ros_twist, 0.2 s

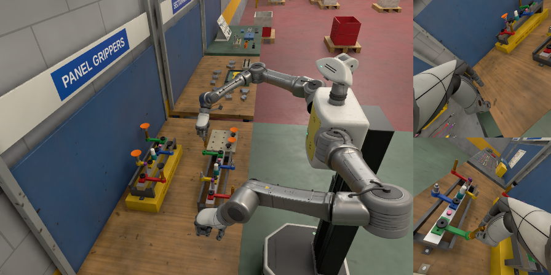R 674 -179 190, -1 3 -100, 16 99 2, 2, tips 16 37 134, 17 63 135, 7 49 68, -11 46 60. L 503 552 332, 0 0 -100, -98 20 0, 26, tips 14 -21 134, 16 -80 136, 7 -47 80, -11 -44 71. Base. Camera 372 1093 1134, 18 -79 -58, -98 -19 -5

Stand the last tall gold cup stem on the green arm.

right_twist: {linear: {x: 0.016, y: 0.047, z: -0.054}, angular: {x: 0.00, y: 0.00, z: 0.00}}
right_gripper: {position: 0.000}
right_thumb: {thumb_x: 0.000, thumb_y: 0.000, thumb_z: 0.000}
right_index: {index_x: 0.000, index_y: 0.000, index_z: 0.000}
right_middle: {middle_x: 0.000, middle_y: 0.000, middle_z: 0.000}
right_ring: {ring_x: 0.000, ring_y: 0.000, ring_z: 0.000}
left_twist: {linear: {x: 0.000, y: 0.000, z: 0.000}, angular: {x: 0.00, y: 0.00, z: 0.00}}
left_gripper: {position: 0.026}
left_thumb: {thumb_x: 0.000, thumb_y: 0.000, thumb_z: 0.000}
left_index: {index_x: 0.000, index_y: 0.000, index_z: 0.000}
left_middle: {middle_x: 0.000, middle_y: 0.000, middle_z: 0.000}
left_ring: {ring_x: 0.000, ring_y: 0.000, ring_z: 0.000}
cmd_vel: {linear: {x: 0.000, y: 0.000}, angular: {z: 0.00}}
